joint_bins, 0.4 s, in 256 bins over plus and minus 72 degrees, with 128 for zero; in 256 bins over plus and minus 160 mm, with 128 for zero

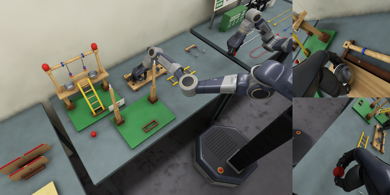R joints 36 59 -53 108 79 -111 -30, 384 -122 159, 0 -24 -97, 0 97 -24, 23, tips 14 27 124, 24 64 125, 6 65 125, -10 43 56, -22 42 51. L joints 35 74 -74 38 36 -75 66, 656 454 41, -9 -2 -100, -49 -87 6, 52, tips 15 -12 124, 24 -79 125, 7 -79 125, -10 -43 56, -22 -42 51. Torso joints 593. Base. Camera -29 901 951, 48 -35 -81, -60 -80 -1

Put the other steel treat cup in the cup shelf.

128 128 128 128 128 128 128 22 128 128 128 128 128 128 128 128 128 128 128 128 128 128 128 129 132 130 130 129 124 125 154 127 134 128 128 124 128 128 124 128 128 129 128 128 128 128 128 128 128 128
